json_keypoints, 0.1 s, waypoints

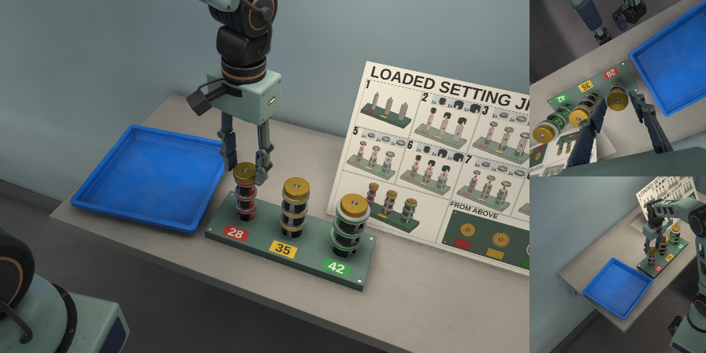R 391 -195 152, 1 0 -100, 35 94 0, 52. Base. Camera -133 -333 653, 70 14 -70, 22 -98 2
{"arm": {"points": [390.2, -194.8, 272.1, 378.1, -229.3, 152.2, 403.8, -161.5, 152.1]}, "base": [0.0, 0.0, 0.000]}

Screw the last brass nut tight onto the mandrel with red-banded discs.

{"arm": {"points": [390.7, -194.4, 272.5, 400.8, -230.2, 152.7, 381.1, -160.4, 152.2]}, "base": [0.7, 0.0, 0.000]}
